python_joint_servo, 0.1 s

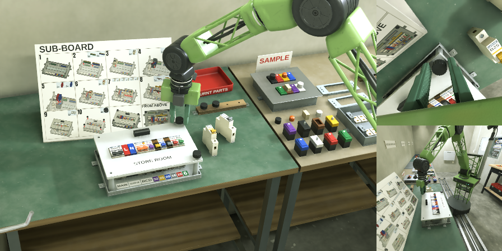R joints 0 40 92 0 48 68, 914 7 81, 0 0 -100, -92 -39 0, 31. Torso joints 566. Base. Camera 176 1213 1165, 40 -68 -61, -84 -54 5
arm.servo_j([-0.008, 0.701, 1.598, -0.002, 0.846, 1.178])
arm.gripper.move(0.031)
torso.move(0.566)
base.move(0.000, 0.000, 0.000)

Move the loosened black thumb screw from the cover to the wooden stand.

arm.servo_j([-0.008, 0.701, 1.598, -0.001, 0.846, 1.517])
